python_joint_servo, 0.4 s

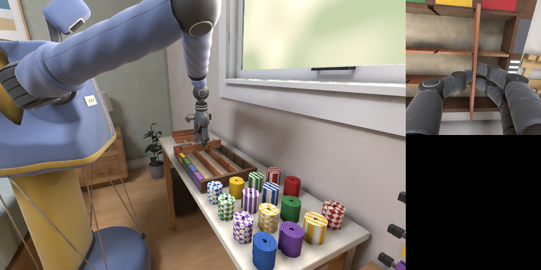R joints 110 23 -112 118 -65 9 79, 632 4 81, 0 7 -100, -27 96 7, 0, tips 0 -10 176, 15 11 177, -15 11 178. Torso joints 587. Base. Camera 530 -929 434, 11 94 -31, 99 -12 -3
arm.servo_j([1.918, 0.400, -1.950, 2.063, -1.142, 0.163, 1.377])
arm.gripper.move(0.000)
arm.move_thumb(0.000, -0.010, 0.176)
arm.move_index(0.015, 0.011, 0.177)
arm.move_middle(-0.015, 0.011, 0.178)
torso.move(0.587)
base.move(0.000, 0.000, 0.000)

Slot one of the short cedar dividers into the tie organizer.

arm.servo_j([1.893, 0.389, -1.977, 2.048, -1.121, 0.146, 1.366])
arm.move_thumb(0.000, 0.012, 0.164)
arm.move_index(0.015, -0.007, 0.169)
arm.move_middle(-0.015, -0.007, 0.169)
